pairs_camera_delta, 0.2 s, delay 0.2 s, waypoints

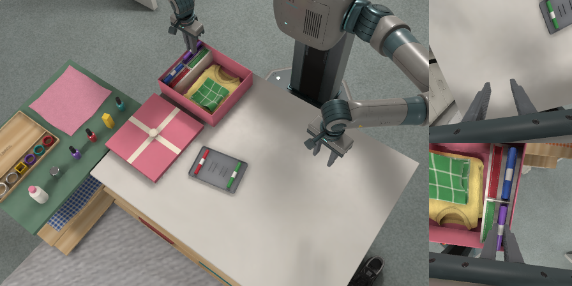R -90 -377 1802, 8 45 89, -77 -53 35, 13. L 346 44 1426, 9 45 89, -71 -60 38, 46. Base. Camera 1527, -8 -45 -89

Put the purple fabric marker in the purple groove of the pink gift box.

R: position x=+1 y=+5 z=+11 grip=-4 | L: position x=+0 y=+0 z=+0 rotation rx=+0.3 ry=-0.2 rz=+0.3 | base forward=+0 left=+0 turn_left=+0.0
